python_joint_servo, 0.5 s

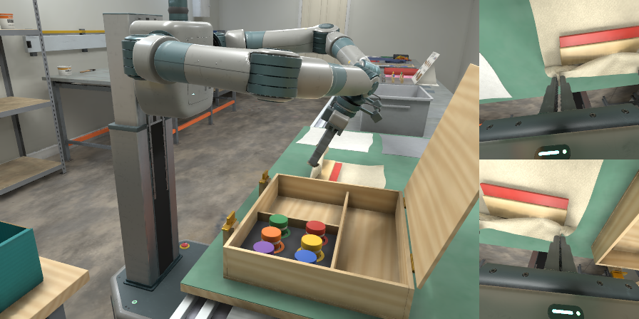R joints 89 24 -97 90 -69 93 -114, 536 -88 79, -41 0 -91, 0 -100 0, 2. L joints 97 24 -109 91 -61 85 -119, 537 104 80, -42 -1 -91, 1 -100 0, 7. Torso joints 664. Base. Camera 669 -1105 447, -32 88 -35, 94 34 1
right.servo_j([1.554, 0.413, -1.685, 1.574, -1.201, 1.622, -1.998])
right.gripper.move(0.002)
left.servo_j([1.697, 0.418, -1.908, 1.585, -1.067, 1.477, -2.078])
left.gripper.move(0.007)
torso.move(0.664)
base.move(0.000, 0.000, 0.000)

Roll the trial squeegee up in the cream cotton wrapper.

right.servo_j([1.474, 0.257, -1.694, 1.108, -1.090, 1.832, -2.262])
right.gripper.move(0.000)
left.servo_j([1.577, 0.269, -1.911, 1.131, -0.933, 1.727, -2.332])
left.gripper.move(0.004)
torso.move(0.670)
